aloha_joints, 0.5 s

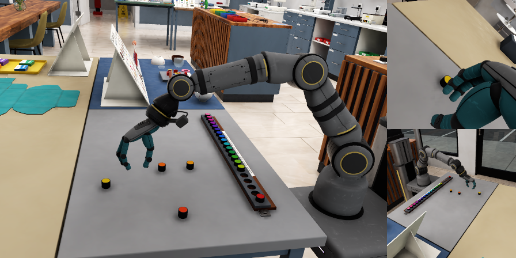R joints 26 30 20 77 4 39 -11, 619 -64 857, 0 12 -99, 100 -1 0, 30, tips 13 18 104, 20 60 105, 5 61 106. Torso joints 363. Base. Camera 700 678 1280, -26 -88 -40, -97 25 7
[0.458, 0.527, 0.349, 1.348, 0.062, 0.673, -0.193, 0.37, 0.013, 0.018, 0.104, 0.020, 0.060, 0.105, 0.005, 0.061, 0.106, 0.363, 0.000, 0.000, 0.000]

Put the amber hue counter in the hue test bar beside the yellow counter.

[0.290, 0.849, 0.251, 0.856, -0.024, 0.809, -0.036, 0.37, 0.013, 0.017, 0.104, 0.020, 0.060, 0.105, 0.005, 0.061, 0.105, 0.363, 0.000, 0.000, 0.000]
